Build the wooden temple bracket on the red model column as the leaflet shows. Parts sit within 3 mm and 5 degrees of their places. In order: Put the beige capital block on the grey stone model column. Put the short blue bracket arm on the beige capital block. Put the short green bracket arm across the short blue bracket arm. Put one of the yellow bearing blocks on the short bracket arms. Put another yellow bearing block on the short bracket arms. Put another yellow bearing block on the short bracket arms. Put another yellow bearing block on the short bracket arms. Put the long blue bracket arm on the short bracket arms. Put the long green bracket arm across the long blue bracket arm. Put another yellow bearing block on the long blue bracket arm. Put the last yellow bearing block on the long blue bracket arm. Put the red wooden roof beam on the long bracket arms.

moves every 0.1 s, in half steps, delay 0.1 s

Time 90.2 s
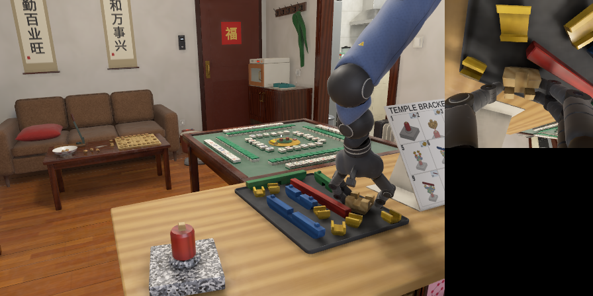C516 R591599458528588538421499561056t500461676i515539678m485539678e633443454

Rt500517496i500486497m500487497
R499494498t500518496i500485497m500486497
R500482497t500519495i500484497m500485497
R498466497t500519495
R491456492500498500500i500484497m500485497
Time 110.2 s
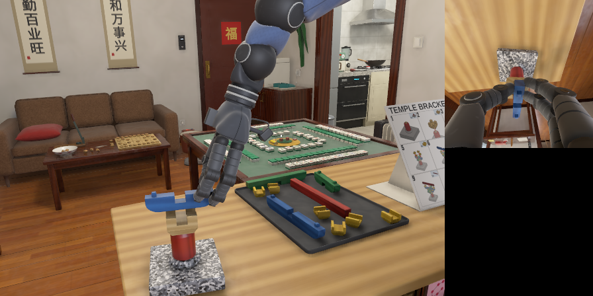C516 R490566400462592488519495402014t500481676i515518678m485518678e616440442

R499504498
R500506500
R502506499
R500506497
R500506497
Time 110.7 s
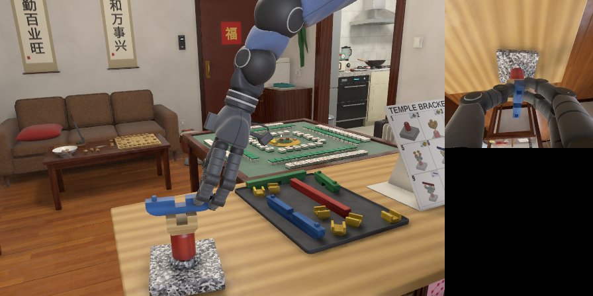C516 R490568400462592488519495402014t500481676i515518678m485518678e616441443

R500506497
R502506499
R502506499
R502506499
R500504497
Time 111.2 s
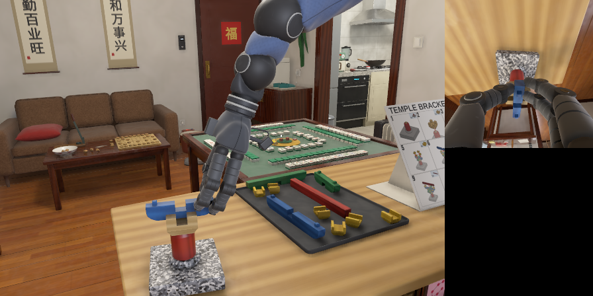C516 R490570400462592488519495402014t500481676i515518678m485518678e615443443

hold
R502498499
R502498499500498500500
hold
Rt500516493i500485494m500486495
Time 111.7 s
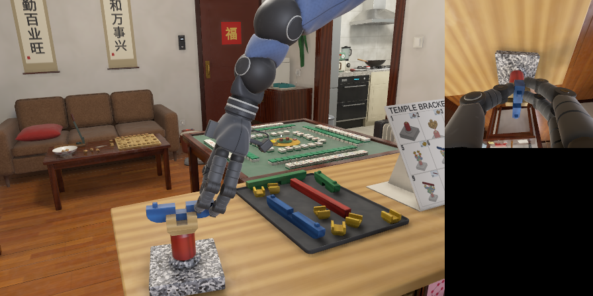C516 R490571400463592487520495402016t500480676i515519678m485519678e615443443

Rt500508497i500493497m500493498
Rt500499500i500500501m500501500
Rt500498500i500502500m500502500
Rt500498500i500503500m500503500
hold
Ri500501500m500500499
R500488497t500498500i500502500m500502500
R502472499i500502500
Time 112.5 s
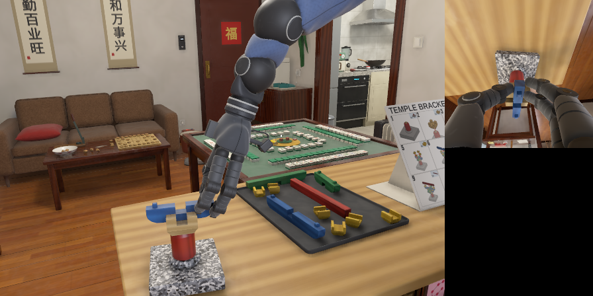C516 R490571400463592487520494402020t500478676i515521678m485521678e615443443

R510462507500502500500e516476501
R523462518500504500500t500499500
R540468530502512503500t500496500i500503500m500503500
R556476546504522505500m500503500
R566488553506530508500m500503500e567486533
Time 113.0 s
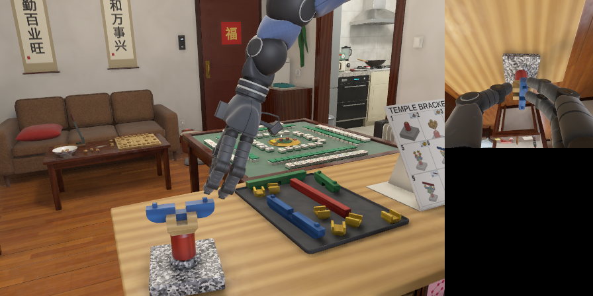C516 R496562406460591491513496401026t500475676i515524678m485524678e622437445

R570498555508534511500e564488530
R568502552510534510500i500501500e560494528
R566506553509534508500e552500524
R566510556507536510500e551502522
R567512557506536508500e548504522
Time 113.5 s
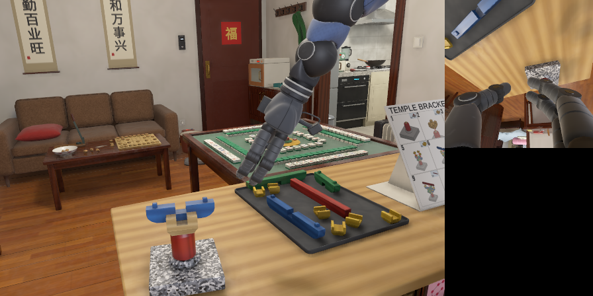C516 R517563424451586514477503403031t500473676i515526678m485526678e642434454

R570512558502538506500e544506520
R571514559498538504500e546504518
R572518561496538501500
R570518561496536501500
R570518561496536501500e542512516
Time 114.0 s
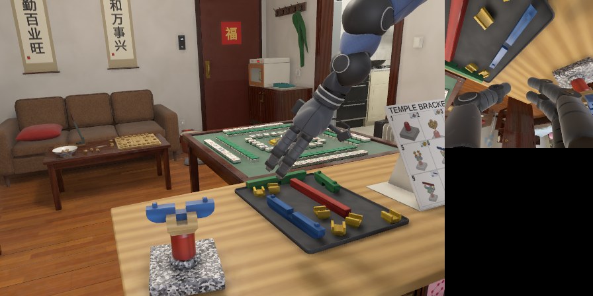C516 R537567441455585529445500416031t500473676i515526678m485526678e656436460

R571518562496538501500e543508515
R571518562496538501500e543512515
R571518562494538499500e543514515
R571518562493538498500e542512514
R569516563491536494500e540510510
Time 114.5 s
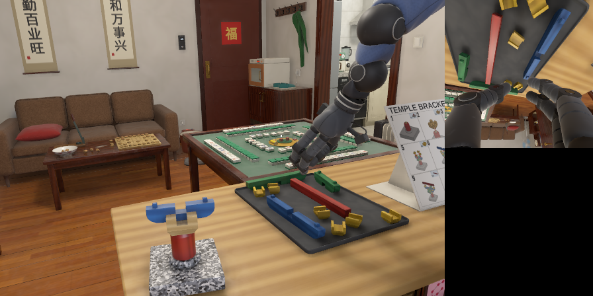C516 R557573459467586538419495441031t500473676i515526678m485526678e668438464

R569518563490536493500e537510510
R569520563490536493500e534512509
R567524560490534493500e532514509
R563528558492532493500
R553532548495526494500
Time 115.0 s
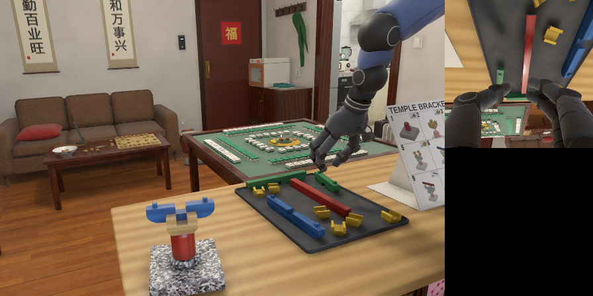C516 R575579475482591537406495468031t500473676i515526678m485526678e677440466

R542534536499518496500
R529536523
R515530514502504499500
R505520504e501514504
R500508497
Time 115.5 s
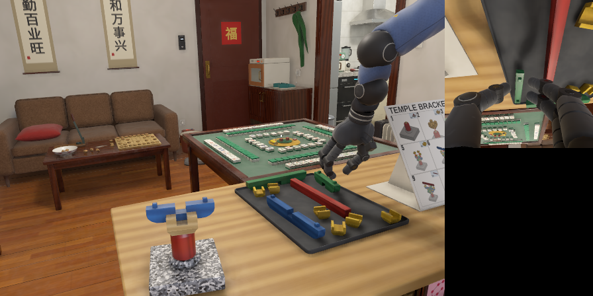C516 R584588483489592537402496479031t500473676i515526678m485526678e681447468

hold
hold
hold
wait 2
R496496498
hold
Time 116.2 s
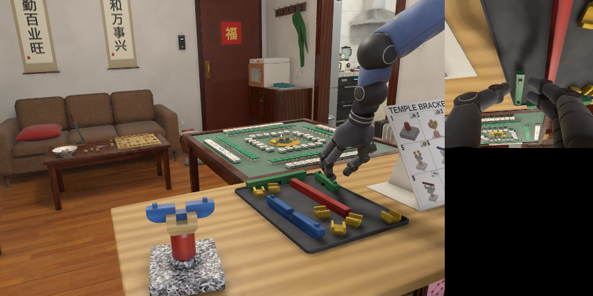C516 R584589483489592538402497479031t500473676i515526678m485526678e680448468

hold
R499500498
R497508500
R495518504500498500500
R495524506
R496526508
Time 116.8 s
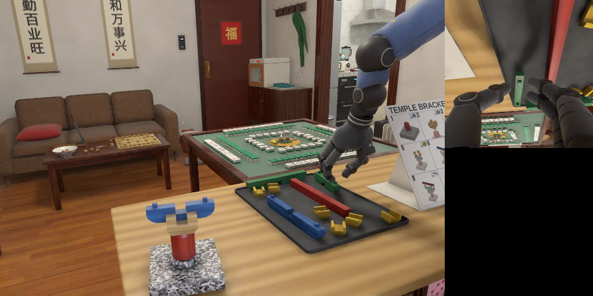C516 R583591484489592537402497478031t500473676i515526678m485526678e680449469

R498528504
R498526501t500503500i500496500m500496500
R497522500t500504500i500495500m500495500e495518504
R498518497
R498510497t500504500i500496500m500496500
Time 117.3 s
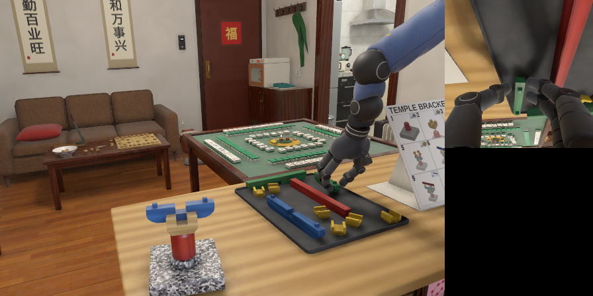C516 R583599485489592537402497478026t500475676i515524678m485523678e678455470

Rt500502500i500498500m500498500
Rt500508498i500494498m500494498
Rt500504500i500495500m500495500
Rt500499500m500501500
Rt500504499i500497499m500496499
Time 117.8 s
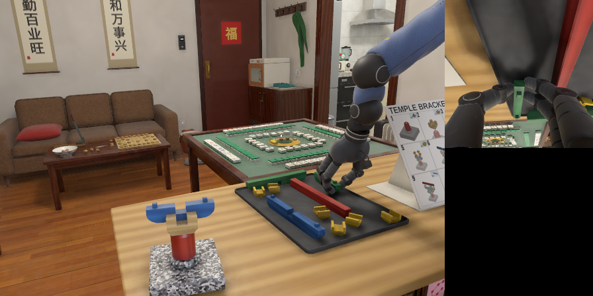C516 R582601485488592537402497478017t500480676i515519677m485519678e678456470

Rt500512495i500492496m500491496
Rt500519492i500488495m500486495
R500488497i500488495
R500478497i500487495m500486495
R498466497
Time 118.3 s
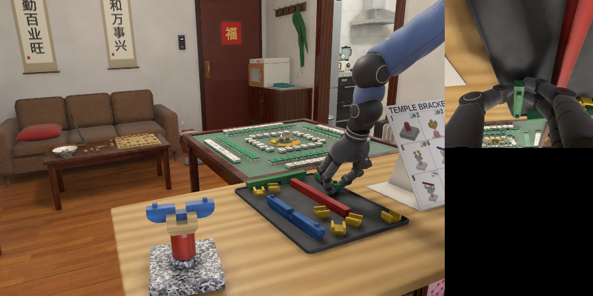C516 R583600485488592537402497478015t500481675i515518677m485518677e678456470

R498462497
R499468498e505482496
R499476498e503486498
R499486498e502494499
hold
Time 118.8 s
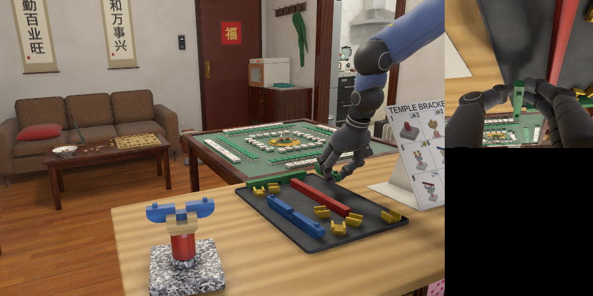C516 R582592485488592537402496478014t500481675i515518677m485518677e680450469

hold
hold
R496482495
R492466489
R483456480
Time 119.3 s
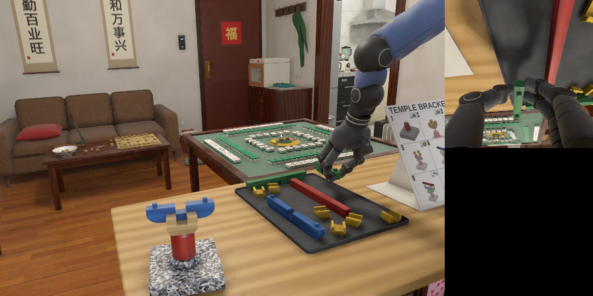C516 R582590485488592537402496478014t500481675i515518677m485518677e680449469

R470454470501500502500
R456456458505500504500e464474489
R445460446506498505500e452474486
R434464434507498510500e445484486
R430470425508498511500e441492487
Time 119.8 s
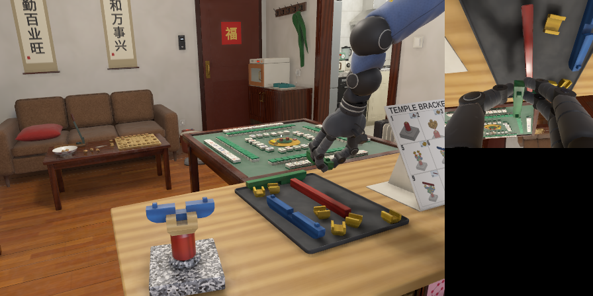C516 R571578475484590540403493477014t500481675i515518677m485518677e672441465

R427476422508496511500e434496484
R423478423507496512500e433498483
R422478421504498512500e429498481
R422478421502498509500e426498477
R423480423501498504500e423498473
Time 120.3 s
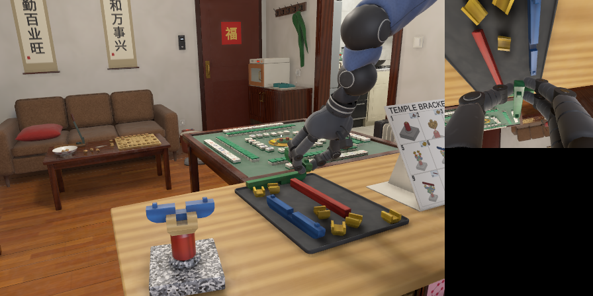C516 R550572454474586545405484475014t500481675i515518677m485518677e653439460

R423478423499498506500e425498469
R423478423e426498467
R423478423498498504500e424500464
R423478423498498504500e427500462
R423478423499498506500e426500457
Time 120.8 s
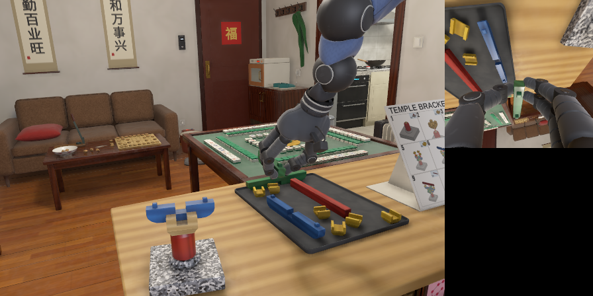C516 R527566431470585543406480473014t500481675i515518677m485518677e627436448

R423480423e427500455
R423478423498500501500
R422478421498502497500
R428478429498502494500
R454486454498502497500e453500460
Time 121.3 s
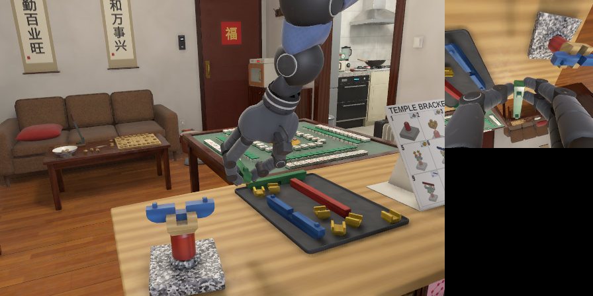C516 R506561411471586542405481474014t500481675i515518677m485518677e606437433

R485494483e485498486
hold
hold
hold
hold
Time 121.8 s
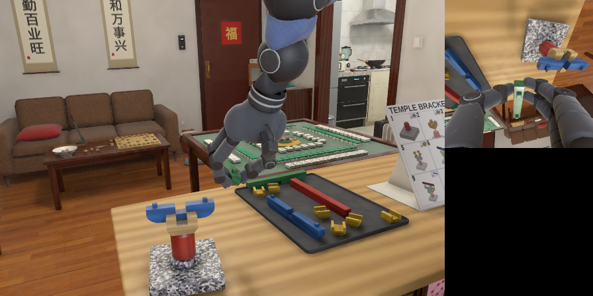C516 R504561409472586542405481475014t500481675i515518677m485518677e604436431

R503496498
hold
hold
hold
Re502516509
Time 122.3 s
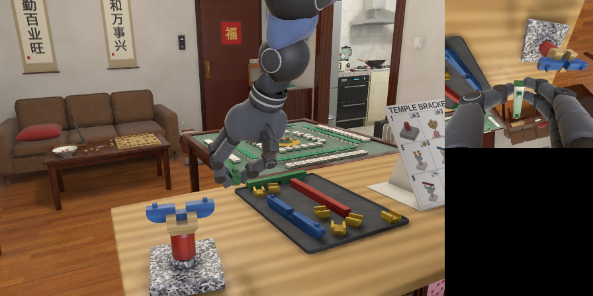C516 R504560409471586542405481475014t500481675i515518677m485518677e604436431

Re504534519
Re506546525
R503498500502500499500e503554525
Re502554523
Re504552522
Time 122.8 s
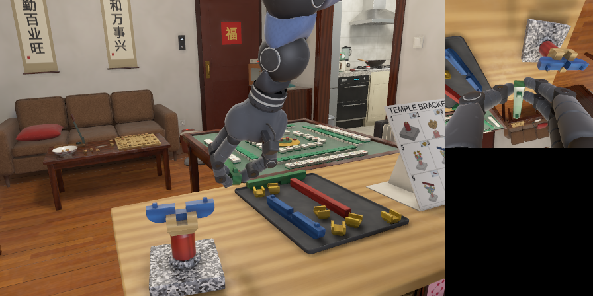C516 R505560409472586542405481475014t500481675i515518677m485518677e605444436

Re504550519
Re504554519
R483494480499502496500e477516485
R455486456497506490500e440490445
R459486458
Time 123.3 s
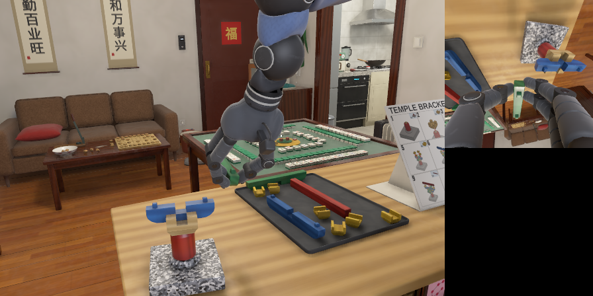C516 R502560407474588541404483476014t500481675i515518677m485518677e604455438

R483494480499502496500
hold
hold
R504496499501500502500
R502498496
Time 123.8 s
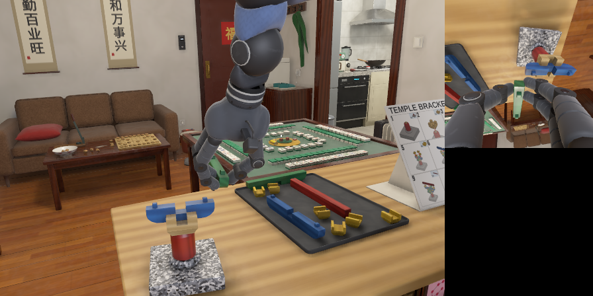C516 R498559403478589541404486478014t500481675i515518677m485518677e597454432

hold
hold
R506496501 B500501500
R508496501 B500503500
R510498503 B499504500
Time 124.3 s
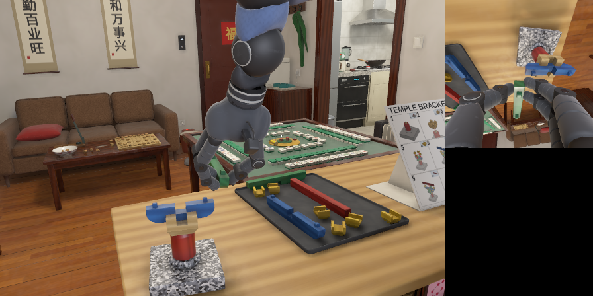C516 R498559403478588541404486478014t500481675i515518677m485518677e597454432

R510498503 B499505500
R512496503 B499506500
R515496504t500517493m500487496 B499508500
R518498507 B498509500
R519498509 B498510500
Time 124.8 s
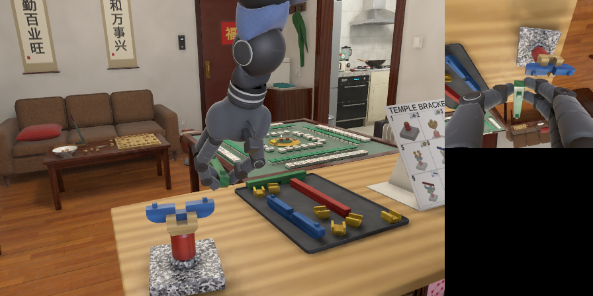C516 R498559403477588541404486478014t500481675i515518677m485518678e596453433

R520498507 B498511500
R522498509 B498512500
R524498509 B498512500
R526496511 B498513500
R527496513 B498514500
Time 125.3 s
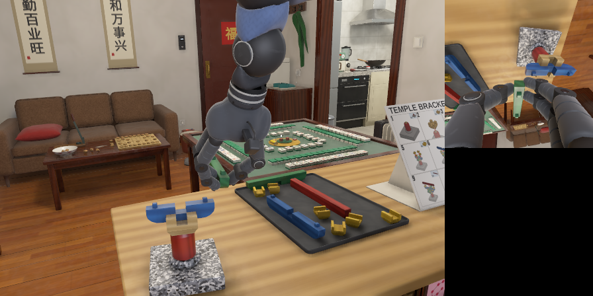C516 R498559403477588541404486478014t500481675i515518677m485518678e596453434

R528498511e526492518 B497515500
R529498513e526494518 B497516500
R528496511 B497516500
R529498513 B497516500
R531498515 B497517500
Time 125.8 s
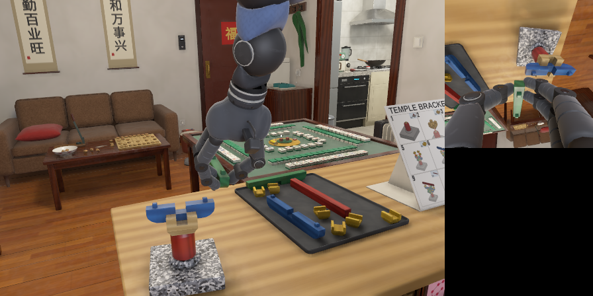C516 R498559403477588541404486478014t500481675i515518677m485518678e595452434

R531498512 B498517500
R529498513 B498516500
R529498513 B497516500
R531498512 B497516500
R530496510 B497516500
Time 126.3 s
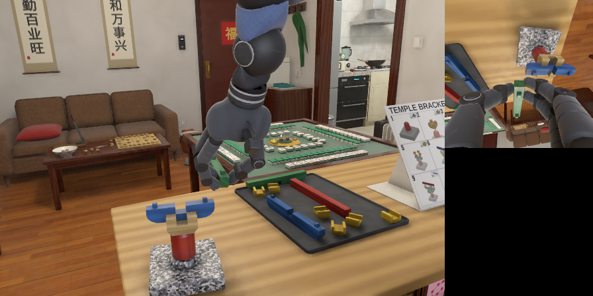C516 R499559403477588541404486478014t500481675i515518677m485518678e594452435

R527498513 B497516500
R527498513 B498515500
R526498511 B498514500
R526498511 B498513500
R524498509 B498513500
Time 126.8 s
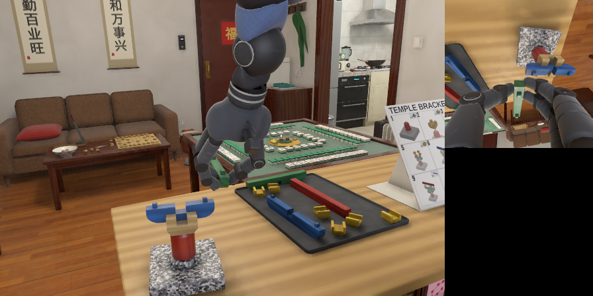C516 R499559403477588541404486478014t500481675i515518677m485518678e593452436

R522496509 B498512500
R518496507 B498511500
R518498507e519496509 B498510500
R515498507 B498509500
R514498505 B499508500
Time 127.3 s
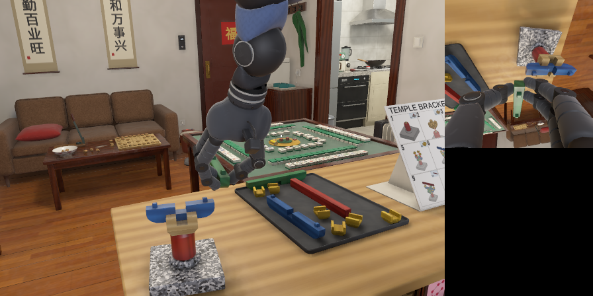C516 R499559403478588541404486478014t500481675i515518677m485518678e593451436

R511498502 B499506500
R510498503 B499505500
B499504500
R504498499
B500501500
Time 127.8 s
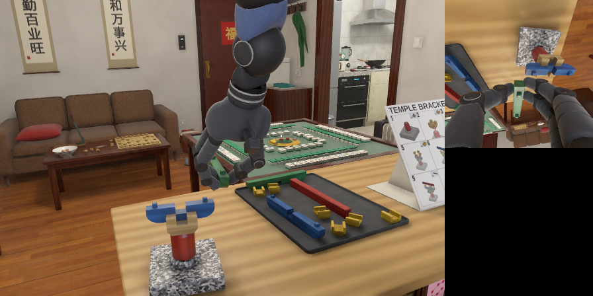C516 R498559403478588541404486478014t500481675i515518677m485518678e593450435

hold
hold
hold
R496486495e503484498
R494476492e499462488
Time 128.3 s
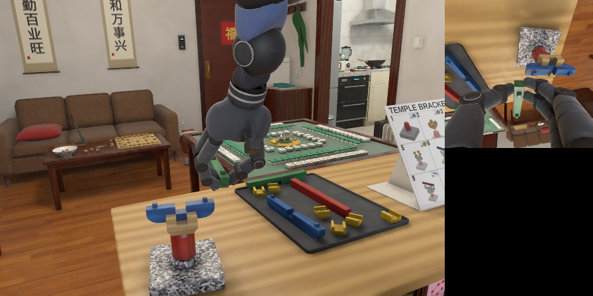C516 R499559403478589541404486478014t500481675i515518677m485518678e593451435

R487474485e488446477
R482478479e479440468
R474482475499502496500e466436458
R467486469498502494500e456438448
R462490466498502494500e449442441
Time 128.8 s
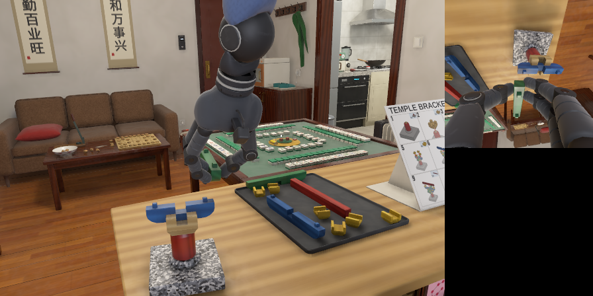C516 R494553399480589541403488479014t500481675i515518677m485518678e587435427

R460494462498502494500e445446436
R461498464498504494500e445458439
R465500466498504494500e451484454
R470504473499502496500e460504470
R474510475499500496500
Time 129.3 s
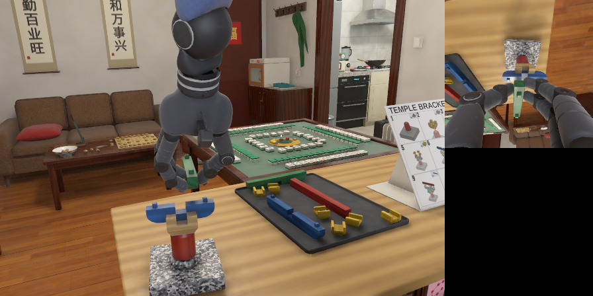C516 R484553389486590540402493482014t500481675i515518677m485518678e572423410

R480516480
R485520483
R491524487
R494522492
R499512496
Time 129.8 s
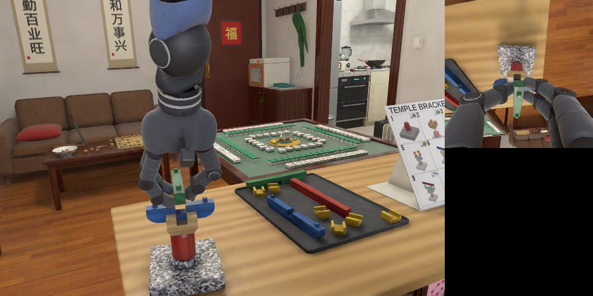C516 R479559385488591540402495482014t500481675i515518677m485518678e564427406

hold
hold
hold
R502500499
R504506495507502502500e491518502
R505506494m500486494
